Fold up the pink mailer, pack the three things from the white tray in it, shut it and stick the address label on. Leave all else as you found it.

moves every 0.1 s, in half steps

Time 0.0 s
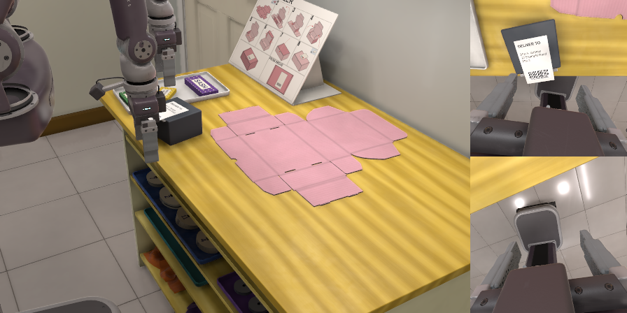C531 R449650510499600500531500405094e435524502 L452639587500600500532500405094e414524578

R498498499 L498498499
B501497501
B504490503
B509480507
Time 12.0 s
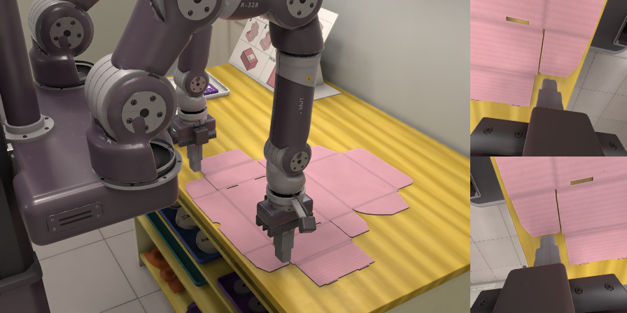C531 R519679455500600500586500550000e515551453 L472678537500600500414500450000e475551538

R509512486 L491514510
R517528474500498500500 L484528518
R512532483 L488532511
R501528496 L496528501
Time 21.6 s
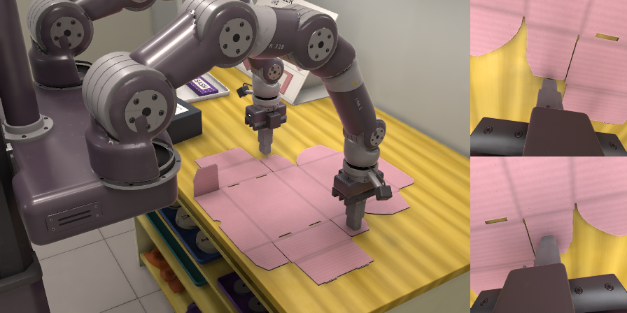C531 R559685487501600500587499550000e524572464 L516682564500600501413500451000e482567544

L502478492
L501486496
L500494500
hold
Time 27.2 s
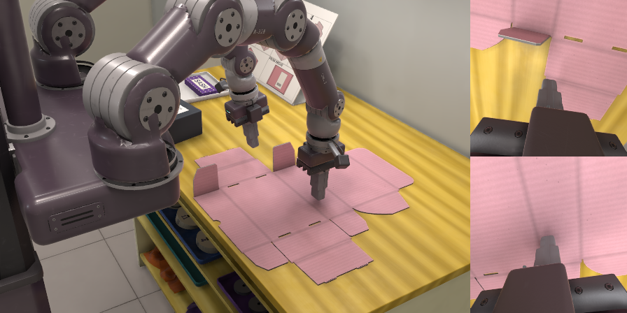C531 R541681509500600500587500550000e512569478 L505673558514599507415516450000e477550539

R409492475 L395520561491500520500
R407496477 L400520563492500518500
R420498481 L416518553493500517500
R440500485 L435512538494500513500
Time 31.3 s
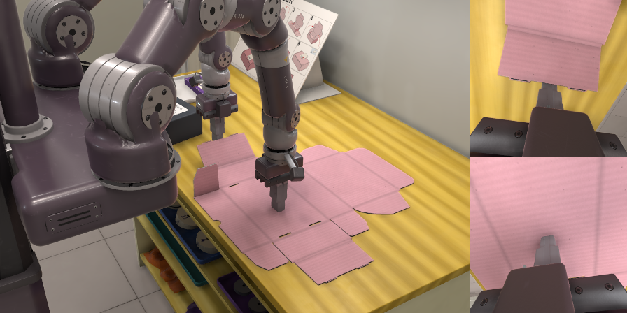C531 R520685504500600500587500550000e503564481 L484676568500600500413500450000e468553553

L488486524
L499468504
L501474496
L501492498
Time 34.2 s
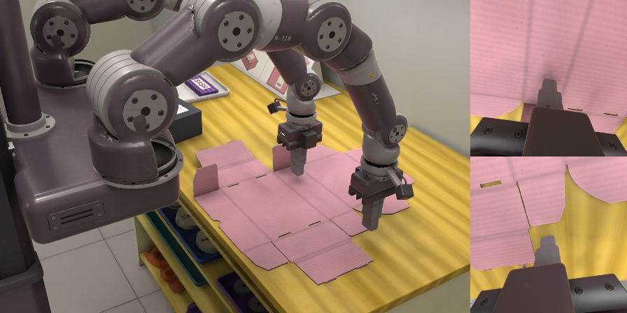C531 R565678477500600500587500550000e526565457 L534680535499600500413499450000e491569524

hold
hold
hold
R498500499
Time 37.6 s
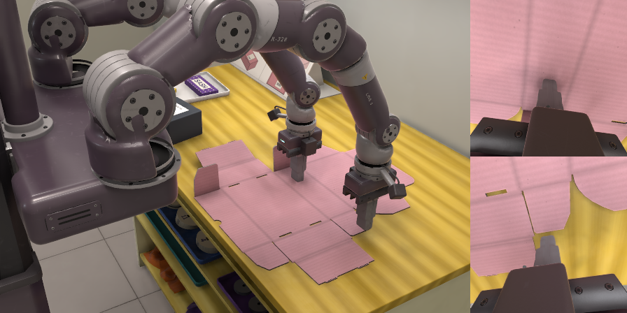C531 R563679479500600500587500550000e526567459 L534685536500600500413500450000e491574525

R509516490
R504524495
R501528498
R499524502
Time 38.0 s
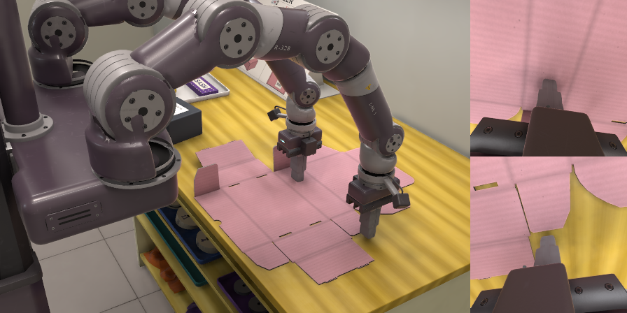C531 R565684477500600500587500550000e527571458 L534685536500600500413500450000e491574525

R499514504
R494506506
R491502514
R491502514
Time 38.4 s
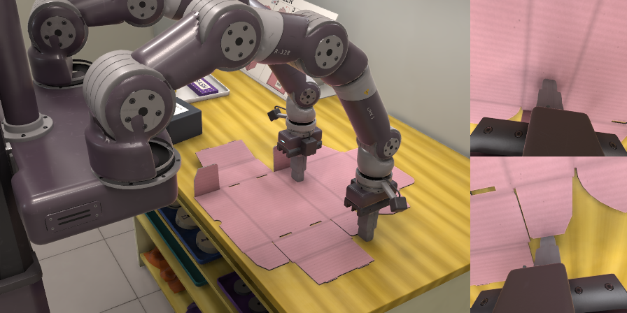C531 R564686479500600500587500550000e527573459 L534685536500600500413500450000e491574525

R493502510
hold
hold
R496502507
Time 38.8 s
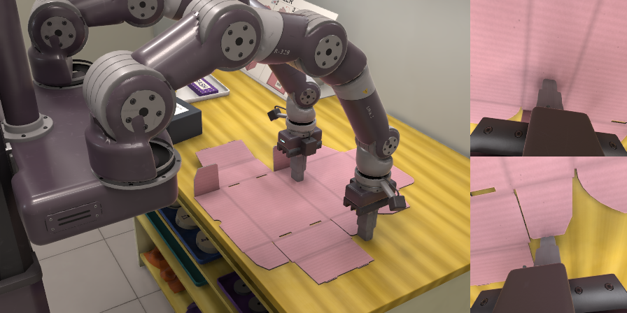C531 R564686479501600499587500550000e526573460 L534685536500600501413500450000e491574525

R496500505
R497494503
R497486503
R496480505
R496476507
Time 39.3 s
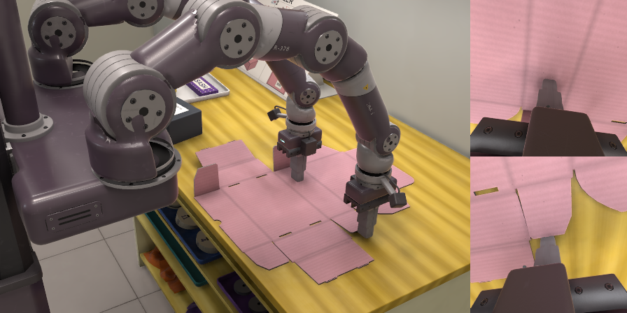C531 R564683479500600500587500550000e526571460 L534685536500600500413500450000e491574525

R496476507
R496478507
R496486505
hold
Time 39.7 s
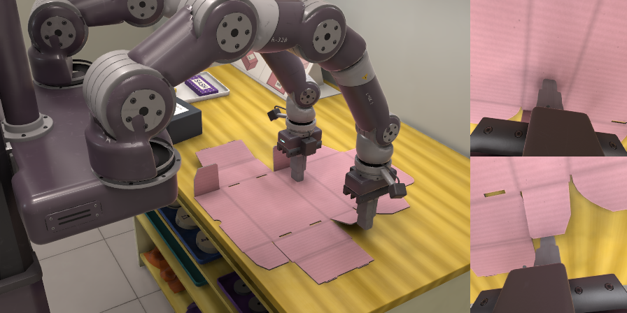C531 R563679480500600500587500550000e526567460 L534685536500600500413500450000e491574525

hold
R496498505
R494494511
R490482518503500497500
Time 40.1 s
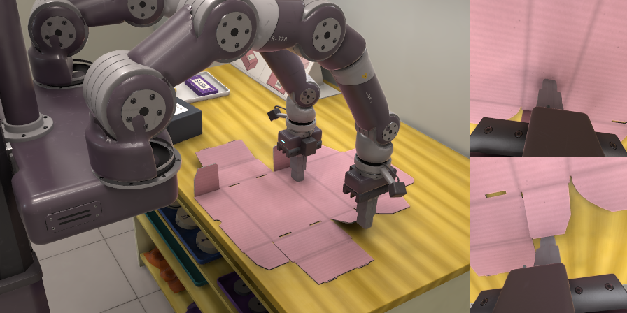C531 R563678480500600500587500550000e525566460 L534685536500600501413500450000e491574525

R486474523507500492500
R483472528510500488500
R480474531514500490500
R478478535516500490500
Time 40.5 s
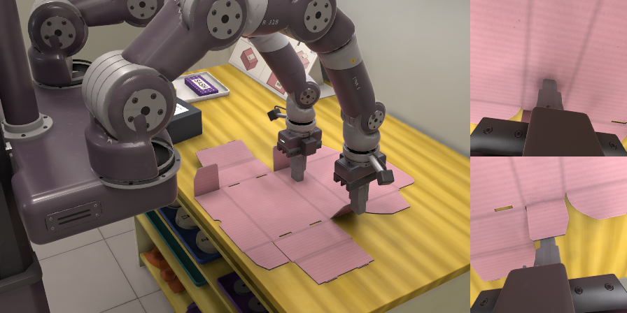C531 R560673486508599507586489549000e521559461 L534685536500600500413500450000e491574525

R478484537513500492500
R476494543510500495500
R473506546506500496500
R475514545
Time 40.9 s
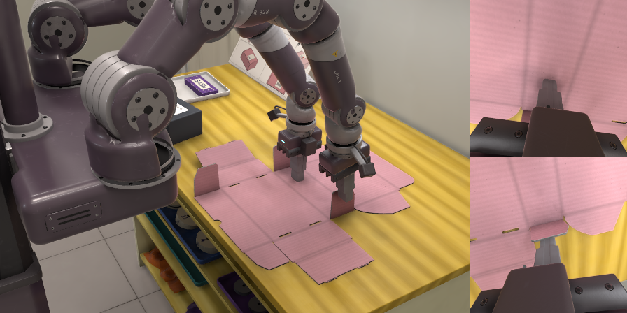C531 R554672495514598514586481548000e516556465 L534685536500600500413500450000e491574525

R477520539502498501500
R481528534
R482532530
R486532523
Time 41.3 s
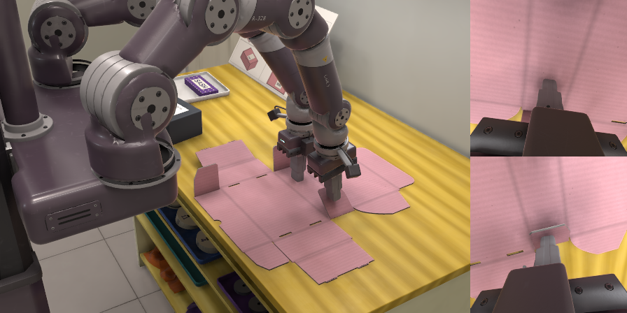C531 R551677502513598515585481548000e515562471 L534685536500600500413500450000e491574525

R491530516
R495524509501500498500
R498508499499502497500 L495514496
R510470482499500497500 L495492496
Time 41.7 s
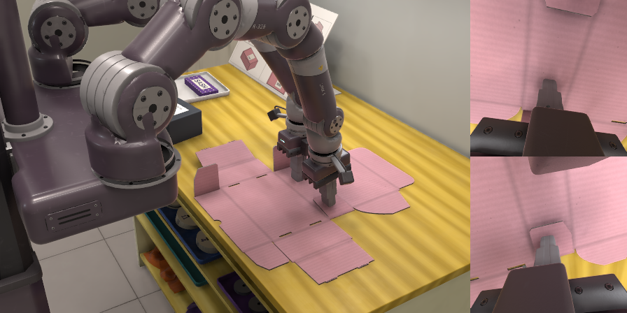C531 R549682505514598514586480548000e514566473 L534685536500600500413500450000e491574525

R520438462499500496500 L489470494
R518440443500500494500 L464464480
R508460429500500494500 L431476461
R488480425497500497500 L413488451
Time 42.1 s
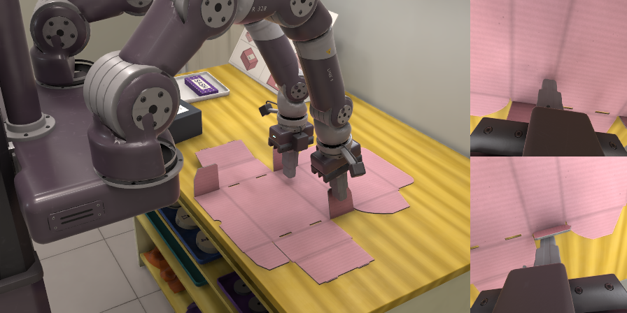C531 R553671494518597515584477548000e515554465 L527680531500600500413500450000e490563522

R468496423495500503500 L410496448
R448508420492500506500 L409500450
R436514417491502510500 L407500449
R432516417489502513500 L407500449
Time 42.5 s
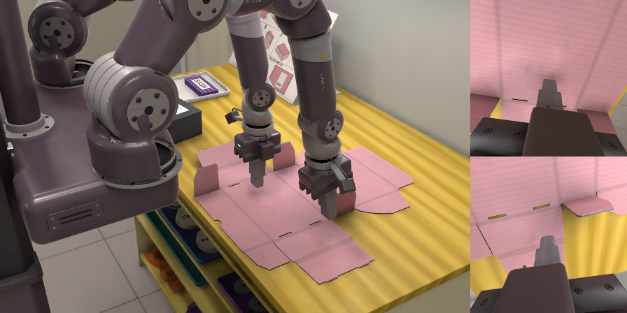C531 R542672477515598510585482549000e514550459 L507679520500600500413500450000e486555516

R432518417489500513500 L411500451
R432518417489500513500 L427504460
R433516420491500514500 L448510471
R442514431492500512500 L473508485
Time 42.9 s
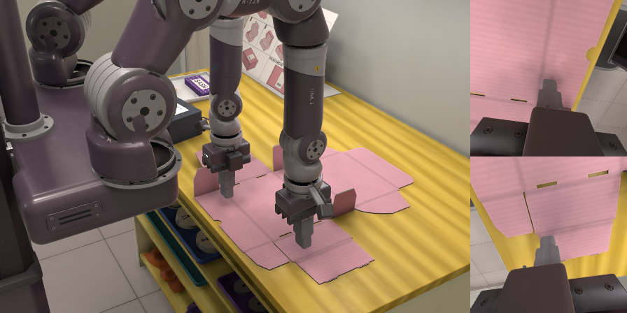C531 R527676459505600503587495549000e515550453 L491680511500600500413500450000e485554510

R458510449494500511500
R478506472
R490502491 L497500501
hold
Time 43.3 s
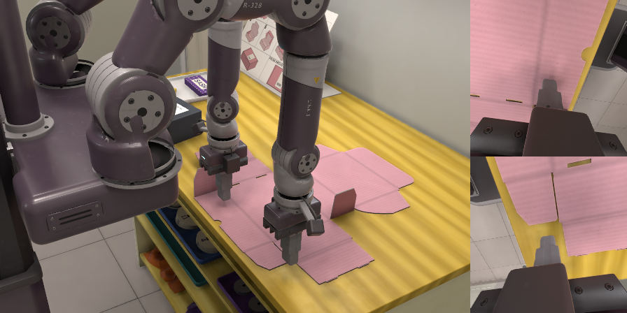C531 R522678452500600500587500550000e516551450 L490681511500600500413500451000e484554510

hold
hold
hold
R499498502
hold
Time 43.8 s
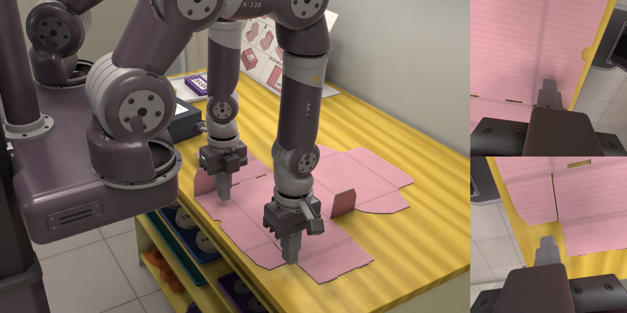C531 R522678452500600500587500550000e516551450 L490681511500600500413500450000e484554510

hold
R498498499
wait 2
R497516501e498500499 L498504499e511506499
R495532503 L496512499e513512498
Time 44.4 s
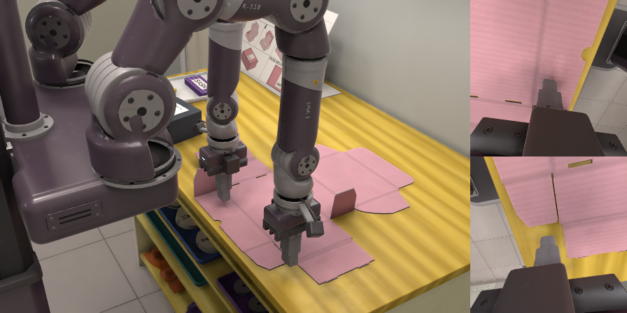C531 R522680452500600500587500550000e516552450 L490682510500600500413500450000e485554510

R495536503 L496520499
R497530503 L496522499
R497518503 L496518499
R494508504 L498514499501500498500
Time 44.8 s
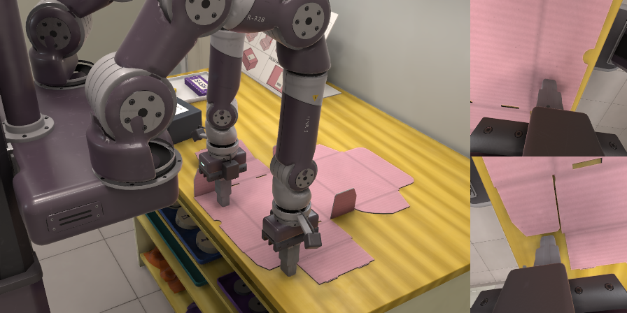C531 R521686453500600500587500550000e517558451 L490685510500600500413500450000e487558510

R491502510
R489504513
R494502511
R496500505
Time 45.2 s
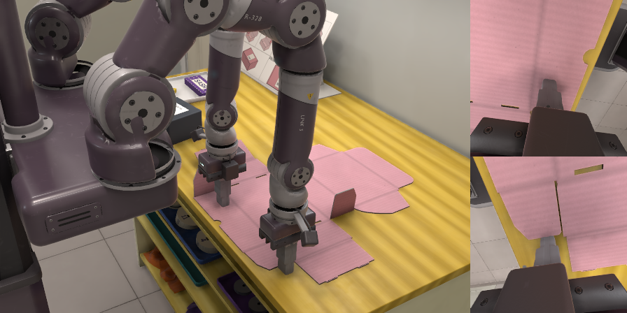C531 R520686454500600500587500549000e516559453 L490685510500600500413500450000e487558510

R499494504500498500500
R499488504
R496480505
R496474505
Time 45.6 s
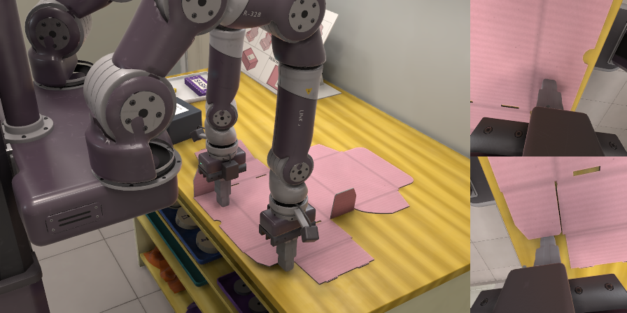C531 R520683454500600500586500550000e516556453 L490685510500600500413500450000e487558510

R496474507
R498478508
R499486504
hold
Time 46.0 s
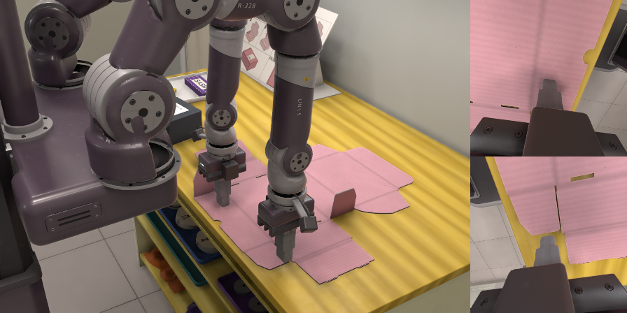C531 R519679456500600500586500550000e514552453 L490685510500600500413500450000e487558509

hold
hold
hold
R504500493
R511502487
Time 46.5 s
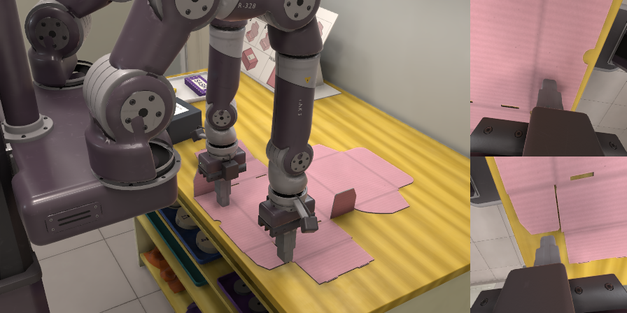C531 R520679455500600500586500550000e514552452 L490685510500600500413500450000e487558509

R508510488
R504520493e519520500
R501528496e518526504
R499528502e513528506
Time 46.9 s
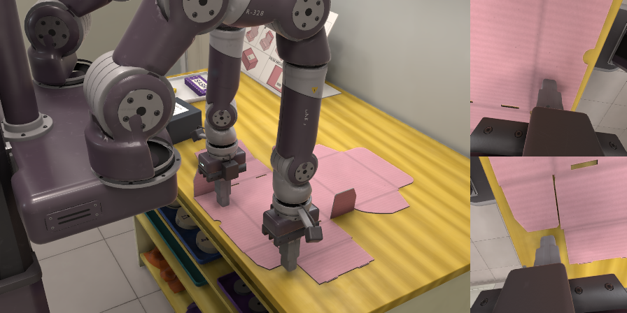C531 R521683453500600500586500550000e518556451 L490685510500600500413500450000e487558509

R499518504
R498506506
R494504511
R491506514
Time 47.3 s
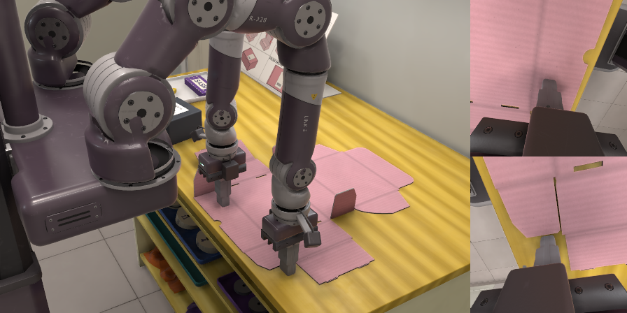C531 R521686454500600500586500550000e518558453 L490685510500600500413500450000e487558509

R492506512
hold
hold
hold
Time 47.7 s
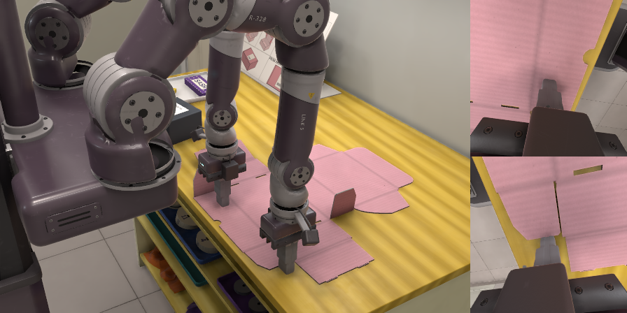C531 R521686454500600499587500550000e518558454 L490685510500600500413500450000e487558510

R496504505
R497500503
R497494503
R497486503 L500514500
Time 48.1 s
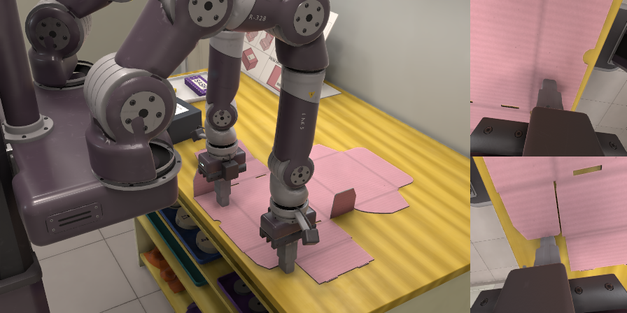C531 R521685454500600499587500550000e518558454 L490685510500600500413500450000e487558510

R496478505
R496476507
R496476507
R496478505
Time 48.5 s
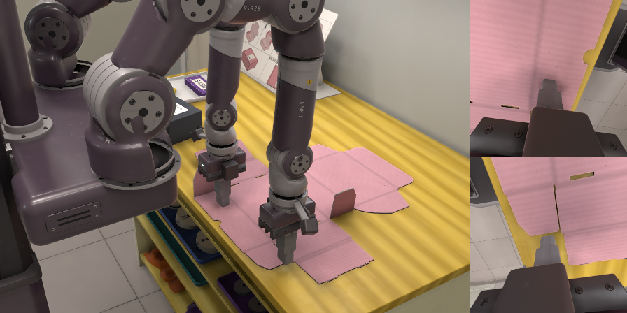C531 R520680456500600500586500550000e516553454 L490685510500600500413500450000e487558510

R497488501 L500514500500500500500
hold
hold
hold
R490500505502520501540e506500508 Le503514499
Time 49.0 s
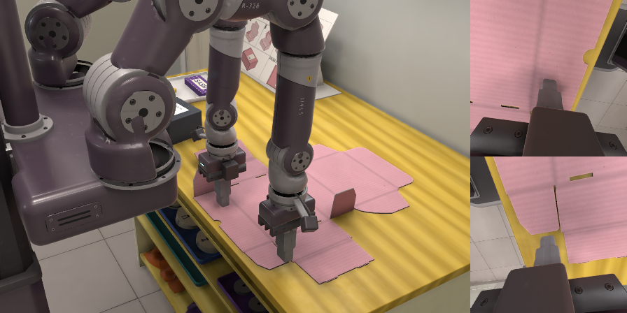C531 R520679456500600500587500550000e515552454 L490685510500600500413500450000e487558509

R482500511504542501540
R478500516503560503540
R475500519503572503540
R477498520503578503540
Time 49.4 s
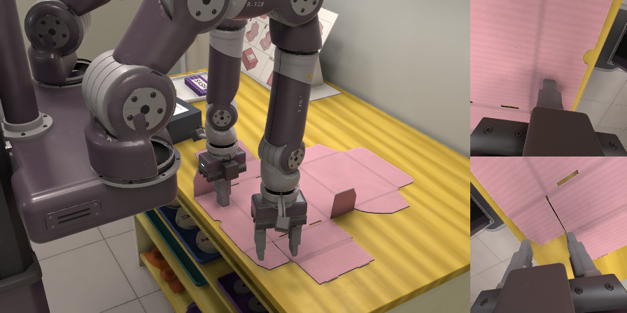C531 R515679459499600502600501510069e516552458 L490685510500600500413500450000e487558509

R481498519505580504524
R486500519505580504500
R492500518505580504500
R497498516505578504500
